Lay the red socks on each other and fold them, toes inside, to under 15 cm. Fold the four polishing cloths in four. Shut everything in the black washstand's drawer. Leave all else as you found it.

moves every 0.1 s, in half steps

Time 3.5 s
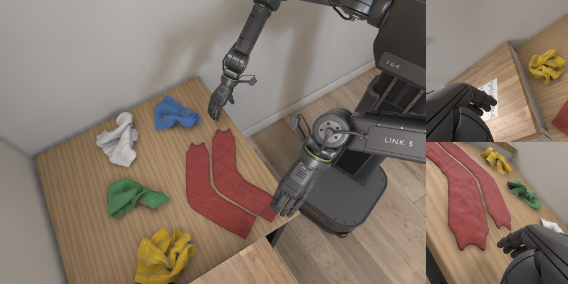C561 R494734408500600500434500425081t513490603i518589604m503590605r489590602l476588586e548651476 L532669302500600500567500575081t513510603i518411604m503410605r489410602l476412586e617605293

R502498500 L504498500
E507498
E525491
E552482
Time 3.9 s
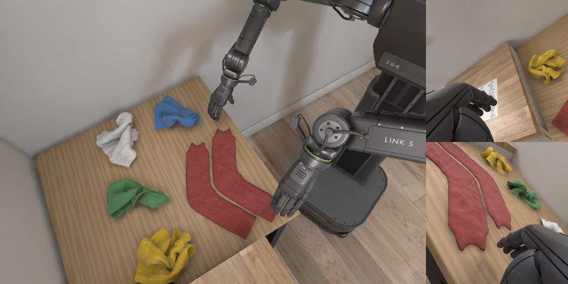C561 R493734408500600500433500425081t513490603i518589604m503590605r489590602l476588586e548651476 L532669302500600500567500575081t513510603i518411604m503410605r489410602l476412586e617605293

E581471
E609462
E633454
E651448
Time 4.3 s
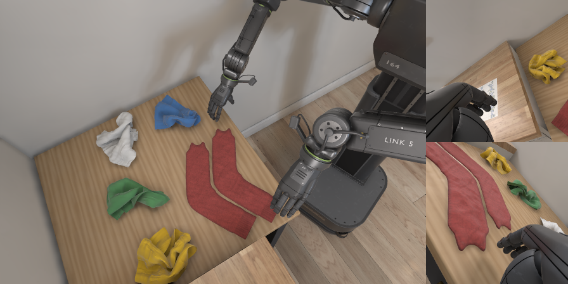C561 R493734408500600500433500425081t513490603i518589604m503590605r489590602l476588586e548651476 L532669302500600500567500575081t513510603i518411604m503410605r489410602l476412586e617605293

E661444
E664442
E660444
E648448
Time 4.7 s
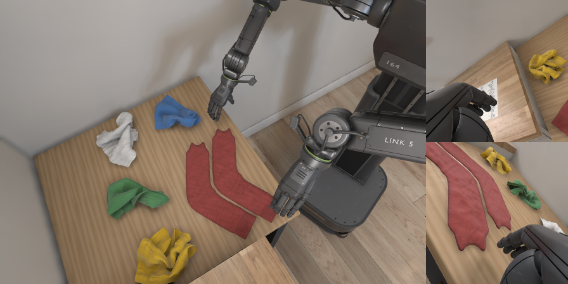C561 R493734408500600500433500425081t513490603i518589604m503590605r489590602l476588586e548651476 L532669302500600500567500575081t513510603i518411604m503410605r489410602l476412586e617605293

E630455
E605463
E576473
E545484
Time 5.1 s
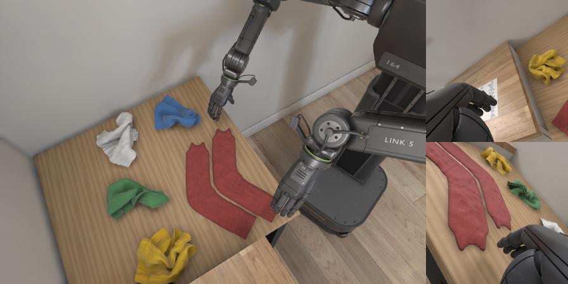C561 R493734408500600500433500425081t513490603i518589604m503590605r489590602l476588586e548651476 L532669302500600500567500575081t513510603i518411604m503410605r489410602l476412586e617605293

hold
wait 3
R504498501
hold
hold
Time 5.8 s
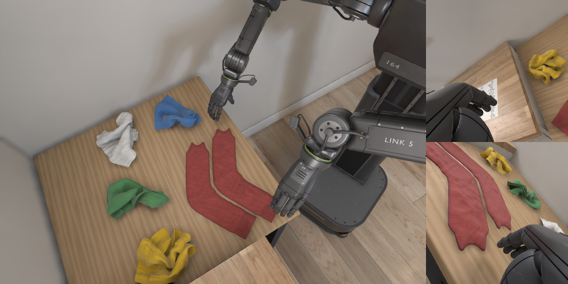C561 R493734408500600500433500425081t513490603i518589604m503590605r489590602l476588586e548651476 L532669302500600500567500575081t513510603i518411604m503410605r489410602l476412586e617605293

R504498499 L506498499 B500500499
R505498495 L510498498 B501499497
R507498491500498500500 L515498494500498500500 B502499495
R508498487500496500500 L520500491500496500500 B503499494
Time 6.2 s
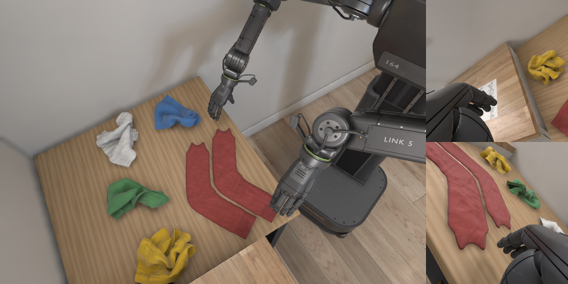C561 R494734409500600500433500426081t513490603i518589604m503590605r489590602l476588586e548652477 L531669303500600500567500574081t513510603i518411604m503410605r489410602l476412586e616605293

R509498481 L524500487 B503498492
R511496475500494500500 L531500482500494500500 B504497490
R513498473500494500500 L537498482500494500500 B505497488
R514498469500492500500 L541498479500492500500 B505497486
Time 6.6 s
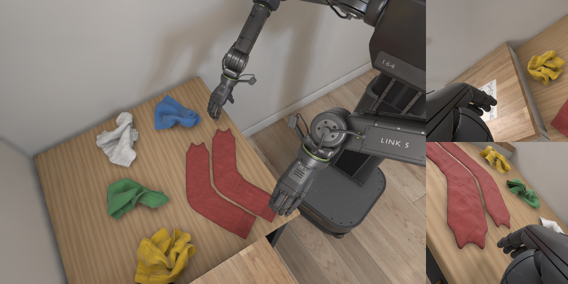C561 R493734409500600500433500426081t513490603i518589604m503590605r489590602l476588586e548653478 L531669303500600500567500574081t513510603i518411604m503410605r489410602l476412586e614605290

R516498464500492500500 L545498475500492500500 B506497485
R518496462500492502500 L551498473500492500500 B506496483
R520498458500490502500 L555498471500490500500e538486475 B507496482
R521498455500490500500 L558498470500490500500e540484475 B507495481
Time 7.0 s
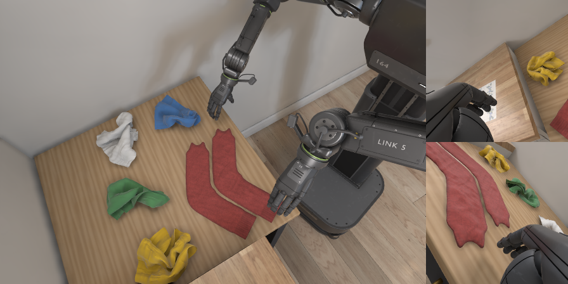C561 R493734410500600500433500426081t513490603i518589604m503590605r489590602l476588586e548655480 L530669303500600500567500574081t513510603i518411604m503410605r489410602l476412586e611603286

R521498453500488500500 L562498468500488500500 B508495480
R522498449498488500500 L564498465500488500500 B508495479
R523498447498488500500 L567500464500488500500 B509495478
R525496444500488500500 L570500463500488500500 B509494477
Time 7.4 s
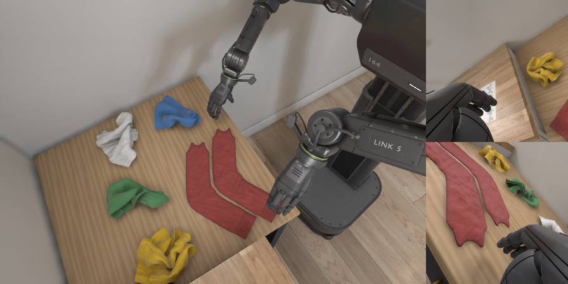C561 R493734410500600500432500426081t513490603i518589604m503590605r489590602l476588586e548658482 L530669304499600500568501574081t513510603i518411604m503410605r489410602l476412586e608601282

R524496444500488500500 L572498462500488498500 B509494476
R525498443500486500500 L573498460500486498500e555488471 B509495476
R526498443500486500500 L574498461500486498500 B509495476
R526498440500486500500 L576500459500486500500 B509494476
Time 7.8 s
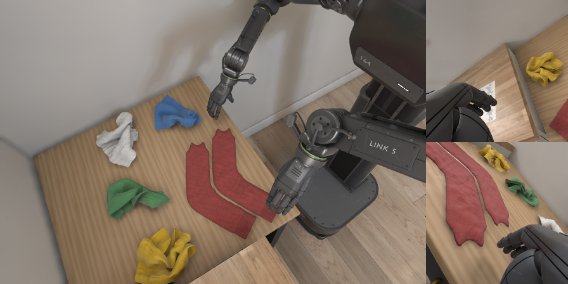C561 R493734410500600500432501426081t513490603i518589604m503590605r489590602l476588586e549663484 L529669304500600500568500574081t513510603i518411604m503410605r489410602l476412586e604600278

R525498442500486500500 L575498458500486500500 B509494476
R525498443498488500500 L573500461500488500500 B509494477
R524498443498488500500 L572498459500488498500 B509495477
R525498444500488500500 L569498460500488498500e559496472 B509495478
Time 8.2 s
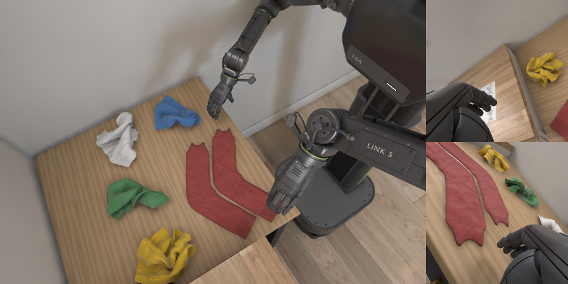C561 R493734410501600500432500427081t513490603i518589604m503590605r489590602l476588586e550668486 L529669304499600500568500573081t513510603i518411604m503410605r489410602l476412586e600600274

R524498446500488500500 L569500463500488500500e557496475 B508495478
R522498448500488500500 L567500464500488500500 B508495479
R521496449498488500500 L565498467500488500500 B508495480
R521498451500488500500 L561500467500488498500 B507495481
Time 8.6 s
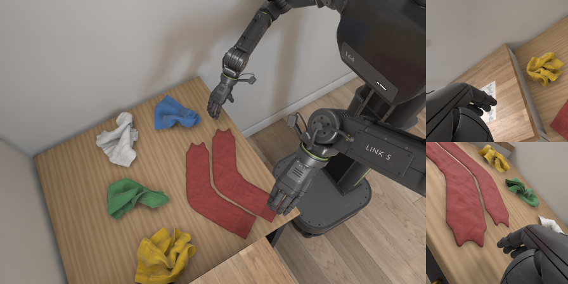C561 R493734410500600500432500426081t513490603i518589604m503590605r489590602l476588586e551672486 L530669304499600500568500574081t513510603i518411604m503410605r489410602l476412586e598599271

R519498455500490500500 L555500470500490498500 B507496482
R517498459500490500500 L553500471500490498500 B506496484
R517498463500492500500 L549500473500492500500 B506496485
R516498465500492500500 L545498476500492500500 B505497487
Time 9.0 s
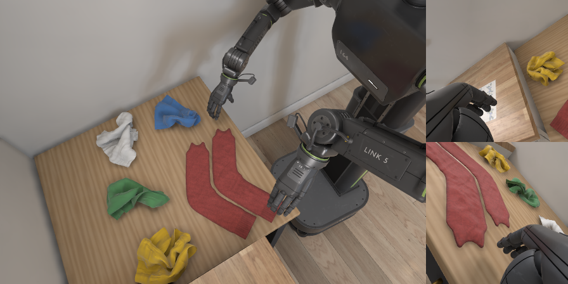C561 R493734410501600500433501426081t513490603i518589604m503590605r489590602l476588586e551676487 L530669303500600500567500574081t513510603i518411604m503410605r489410602l476412586e596601268

R515498471 L538498479500492500500e534498489 B504498488
R511498474501494502500 L534498482e529494494 B504498490
R510498478 L529500485500496500500e524494495 B503498492
R507500483498496501500 L522500489500496500500e520496496 B502498494
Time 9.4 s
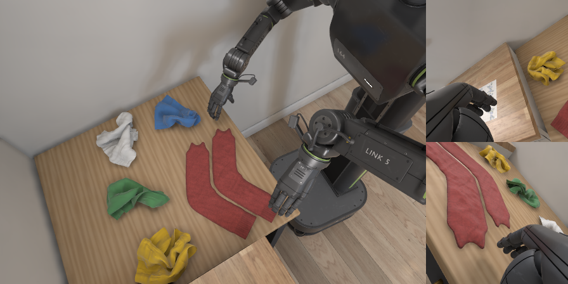C561 R493734409500600501433501426081t513490603i518589604m503590605r489590602l476588586e552678486 L531669303500600500567500574081t513510603i518411604m503410605r489410602l476412586e596601267

R507498488498496501500 L517500493 B502499496
L513498496
R503498495
hold
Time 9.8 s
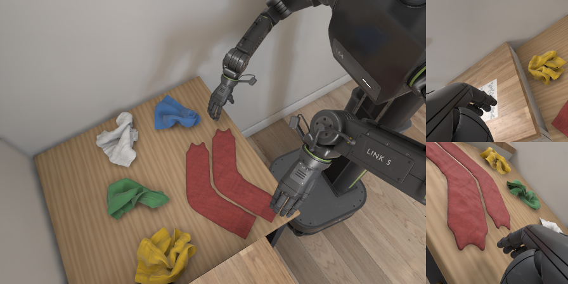C561 R493734408500600500433500425081t513490603i518589604m503590605r489590602l476588586e552679486 L531669302500600500567500574081t513510603i518411604m503410605r489410602l476412586e596601267

hold
hold
hold
E498501
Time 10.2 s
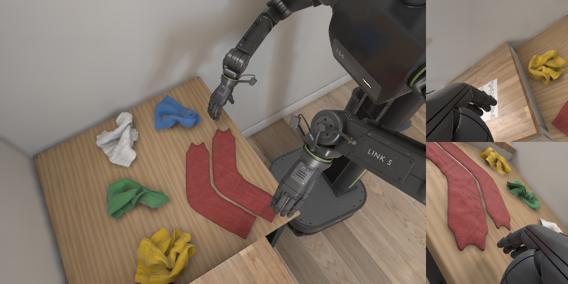C561 R493734408500600500433500425081t513490603i518589604m503590605r489590602l476588586e552679486 L532669302500600500567500574081t513510603i518411604m503410605r489410602l476412586e596601267

E484509
E457523
E423542
E393558
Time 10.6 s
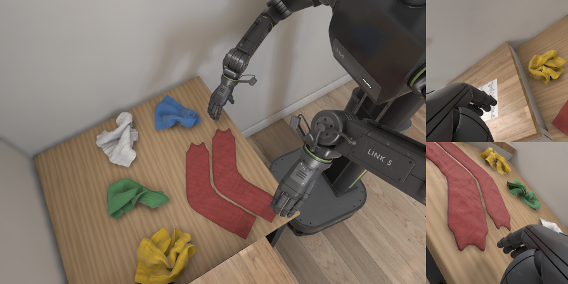C561 R493734408500600500433500425081t513490603i518589604m503590605r489590602l476588586e552679486 L532669302500600500567500574081t513510603i518411604m503410605r489410602l476412586e596601267

E374568
E371570
E384563
E411548
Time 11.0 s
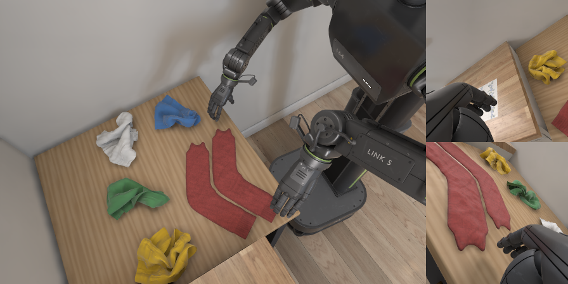C561 R493734408500600500433500425081t513490603i518589604m503590605r489590602l476588586e552679486 L532669302500600500567500574081t513510603i518411604m503410605r489410602l476412586e596601267

E447528
hold
hold
hold
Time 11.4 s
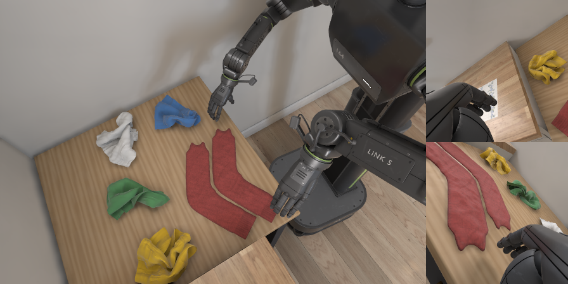C561 R493734408500600500433500425081t513490603i518589604m503590605r489590602l476588586e552679486 L532669302500600500567500574081t513510603i518411604m503410605r489410602l476412586e596601267

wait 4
L500500504500504500500
L494504510499510497500e489510500
L483508519499520493500e479520498
L473514528500532489500e470532499
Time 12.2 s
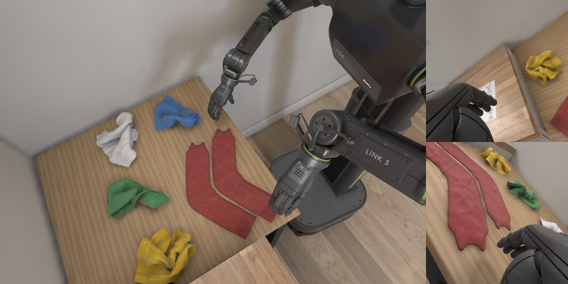C561 R494734408500600500433500425081t513490603i518589604m503590605r489590602l476588586e552679486 L531670304501600500570499571081t513510603i518411604m503410605r489410602l476412586e595602267

L464518539502544486500e461546499
L457524552502554484500e456562497
L451528560502564484500e451578499
L445532566503572486500e451596499
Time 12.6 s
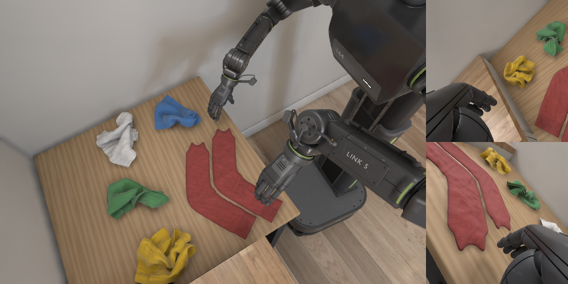C561 R493734408500600500433500425081t513490603i518589604m503590605r489590602l476588586e552679486 L524673311510599499586492550081t513510603i518411604m503410605r489410602l476412586e588610267

L439534568507578488500e454608502
Re498500499 L438538565508582492500e460624507
L440540557510580496500e469636511
L441546543512578503500e485646515
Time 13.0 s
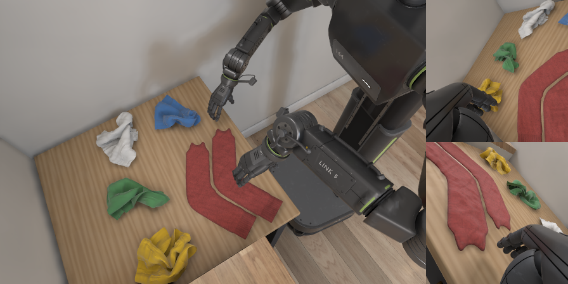C561 R493734408500600500433500425081t513490603i518589604m503590605r489590602l476588586e552679486 L514679321516599496598485509081t513510603i518411604m503410605r489410602l476412586e581628268

L444552525514572508500e500652522
L451560504513564510500e515654528
L459570483512556514500e530650532
L471582464511546515500e544640535
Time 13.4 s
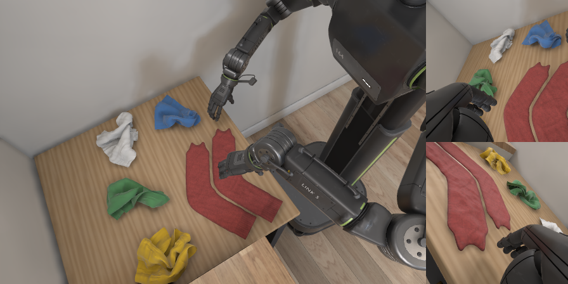C561 R493734408500600500433500425081t513490603i518589604m503590605r489590602l476588586e552679486 L506686324512599498596488475081t513510603i518411604m503410605r489410602l476412586e581651271

L484590450509538515500e553628539
L497596440505530513500e559614540
L508598434502522512500e559598540
L516594435500516511500e559582535
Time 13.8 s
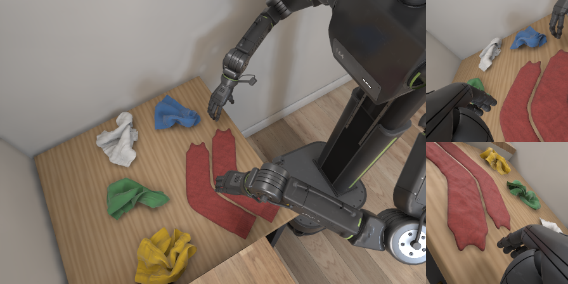C561 R493734408500600500433500425081t513490603i518589604m503590605r489590602l476588586e552679486 L503702316504600501589497454081t513510603i518411604m503410605r489410602l476412586e590670277

L522582442499510508500e552564530
L524568453498508506500e542548524
L520548467e529530519
L512528481e517518511
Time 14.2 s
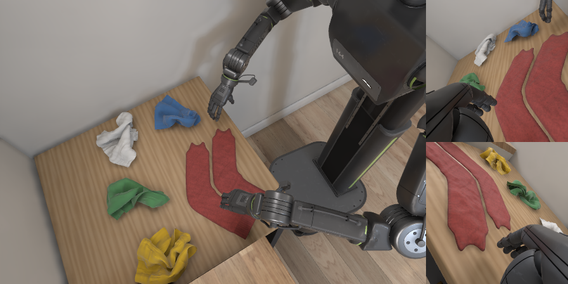C561 R493734408500600500433500425081t513490603i518589604m503590605r489590602l476588586e552679486 L506713308500600501586500449081t513510603i518411604m503410605r489410602l476412586e597678281

hold
hold
hold
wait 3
L504496502
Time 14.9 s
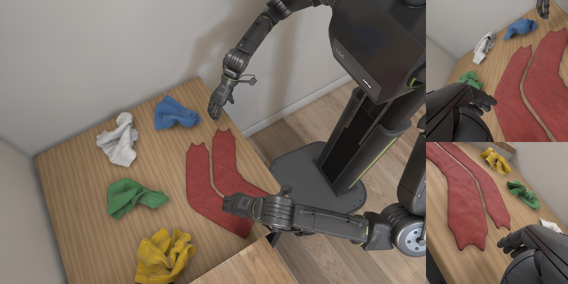C561 R493734408500600500433500425081t513490603i518589604m503590605r489590602l476588586e552679486 L507715306500600500586500449081t513510603i518411604m503410605r489410602l476412586e598679282

hold
hold
hold
R487488484500486500500t500501500i500499500m500499500r500499500l500499500 Lt500499500i500501500m500501500r500501500l500501500
R474478468500472500500t500505501i500495501m500495500r500495500l500497502 Lt500496501i500505501m500505500r500505500l500503502
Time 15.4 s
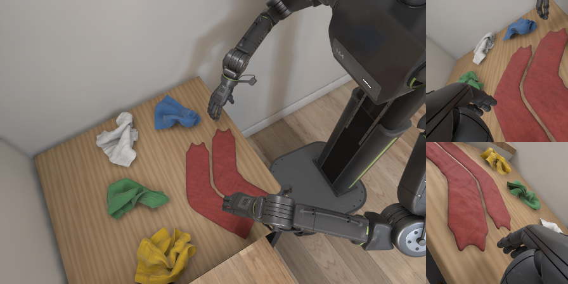C561 R493734408500600500435500424081t513490603i518589604m503589605r489590602l476587586e551679486 L507715307500600500586500449081t513510603i518411604m503411605r489410602l476412586e598679282

R462470456500462500500t500504501i500495501 Li500505501
R457466452500458500500t500508501i500493501m500493500r500493500l500496502 Lt500492501i500507501m500507500r500507500l500504502
R456466449500458500500i500494500m500490500r500490500l501492504 Li500506500m500510500r500510500l501508504
R457466448500456500500t500508500i500493500m500493500r500493500l501492504 L504500500t500492500i500507500m500507500r500507500l500508504
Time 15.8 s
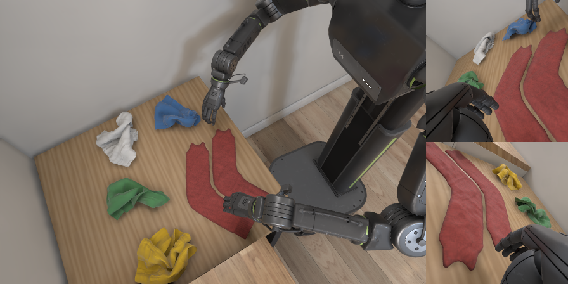C561 R487729401500600500452500412071t513498605i518581606m503581605r490581602l477582589e540677481 L507715306500600500586500449071t513503605i518419606m503419605r490419602l477418589e598679282

R456474445499458502500t500504500m500495500r500495500l500493503 L504510500t500496500m500505500r500505500l500507503
R453484440499460502500t500504500i500495500m500495500r500495500l500497501 L503522499t500496500i500505500m500505500r500505500l500503501
R452494437499462502500t500505500i500495500m500495500l500496501 L501532498t500495500i500505500m500505500r500505500l500505501
R453498435500464500500i500495500m500495500r500495500l500494500 L498538499i500505500m500505500r500505500l500506500
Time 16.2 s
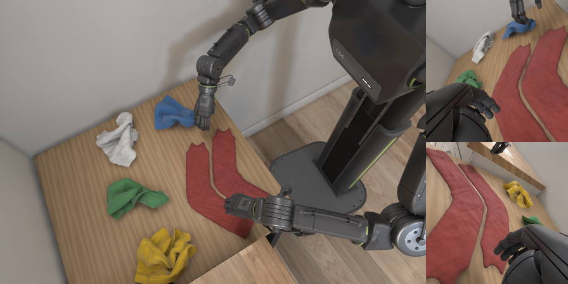C561 R479727392500600500473500404058t513503605i518574605m503574605r490574602l477575591e531678471 L507718306500600500586500449059t513497605i518426605m503426605r490426602l477425591e599680283

R453500435500464500500t500504500i500495500m500495500r500495500 L498538499t500496500i500505500m500505500r500505500l500505500
R452500437500464500500t500504500i500495500m500495500r500495500l500495500 L499538497t500496500i500505500m500505500r500505500l500505500
R452502437499464502500t500504500i500495500m500495500r500495500 L501538498499500502500t500496500i500505500m500505500r500505500
R456500439499466502500t500504500i500496500m500496500 L501536498t500496500i500504500m500504500r500504500l500502500
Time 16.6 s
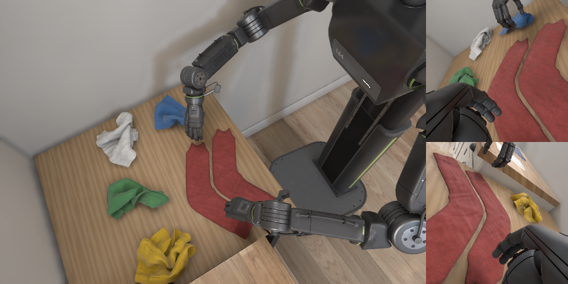C561 R471727381501600500493500400048t513508605i518568605m503568605r490568602l477569592e522678457 L506724306500600500586500449048t513492605i518432605m503432605r490432602l477432592e599682284

R469500455499474502500t500504500 L500526500t500496500
Ri500498500r500499500 Lm500501500
Rt500512498i500493499m500496499 Lt500488498i500506499m500503499
Rt500501500i500499500m500499500 Lt500499500i500501500m500501500
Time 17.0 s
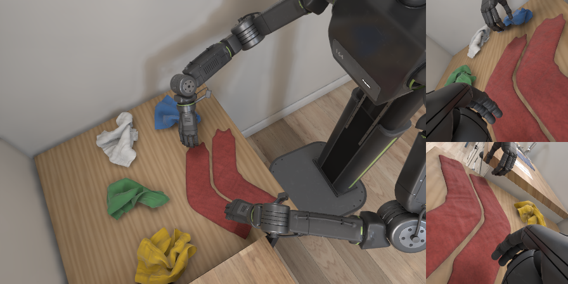C561 R467728376500600500504500400039t513513604i518564605m503565605r490567602l477568592e518677448 L506727306500600500586500449040t513487604i518435605m504434605r490434602l477432592e599683285

Ri500501500 Lt499500500i500499500
Rt500496501 Lt500504501
R501502498m500501500 L503504499m500499500
R503522493 L500524496
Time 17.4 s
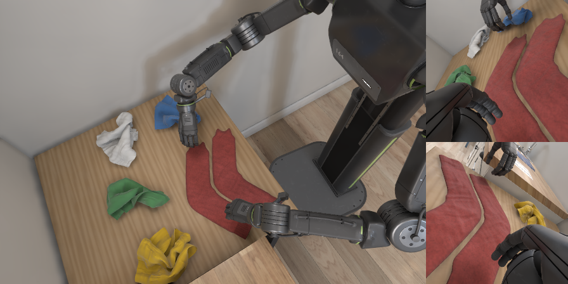C561 R467728376500600500504500400039t513513605i518565605m503565605r490566602l477568592e518677448 L506727306500600500586500449040t513487605i518434605m504435605r490434602l477432592e599683285

R503546486 L499546491
R508566482 L498564488
R508572480 L499570487
R506562485 L499562491
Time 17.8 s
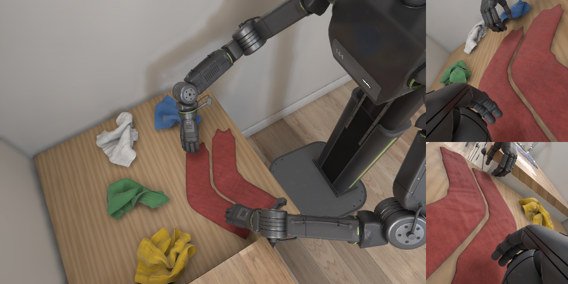C561 R467736373500600500504500400040t513513605i518565605m503565605r490566602l477568592e519679443 L505736304500600500586500449040t513487605i518434605m504434605r490434602l477432592e598684287

R506548492 L502548496
R503528497 L503530499
R504514500
hold
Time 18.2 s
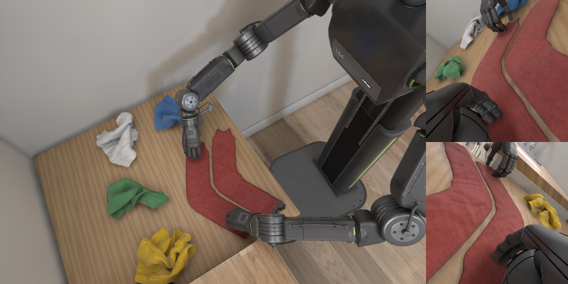C561 R468742372500600500504500400040t513513605i518565605m503565605r490566602l477568592e520681440 L505743303500600500586500449040t513487605i518434605m504434605r490434602l477432592e597686289

hold
hold
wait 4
R503496503
hold
